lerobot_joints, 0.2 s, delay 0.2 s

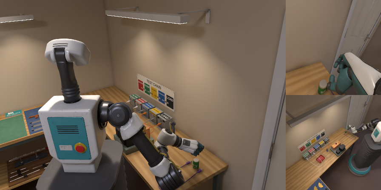R joints -24 36 111 -26 -92 129, 281 -533 148, 34 -38 -86, -31 -91 27, 13, tips 17 27 106, 17 67 108, 6 43 74, -10 40 66, -22 40 59. Torso joints 458. Base. Camera -785 -369 997, 90 10 -41, 8 -99 -6
{"j1.pos": -24.1, "j2.pos": 35.6, "j3.pos": 110.6, "j4.pos": -25.7, "j5.pos": -91.7, "j6.pos": 129.5, "grip.pos": 14, "thumb_x.pos": 17.3, "thumb_y.pos": 26.7, "thumb_z.pos": 106.3, "index_x.pos": 17.3, "index_y.pos": 67.2, "index_z.pos": 107.8, "middle_x.pos": 6.4, "middle_y.pos": 43.3, "middle_z.pos": 74.2, "ring_x.pos": -9.7, "ring_y.pos": 40.2, "ring_z.pos": 65.7, "little_x.pos": -21.8, "little_y.pos": 39.6, "little_z.pos": 59.1, "t1.pos": 458.3, "forward.pos": 0.0, "left.pos": 0.0, "turn_left.pos": 0.0}

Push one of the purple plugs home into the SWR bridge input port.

{"j1.pos": -27.0, "j2.pos": 37.4, "j3.pos": 102.3, "j4.pos": -12.9, "j5.pos": -80.0, "j6.pos": 131.1, "grip.pos": 14, "thumb_x.pos": 17.3, "thumb_y.pos": 26.6, "thumb_z.pos": 106.3, "index_x.pos": 17.3, "index_y.pos": 67.2, "index_z.pos": 107.7, "middle_x.pos": 6.4, "middle_y.pos": 43.4, "middle_z.pos": 73.9, "ring_x.pos": -9.7, "ring_y.pos": 40.2, "ring_z.pos": 65.7, "little_x.pos": -21.6, "little_y.pos": 39.6, "little_z.pos": 59.2, "t1.pos": 458.3, "forward.pos": -0.2, "left.pos": 0.0, "turn_left.pos": 0.0}
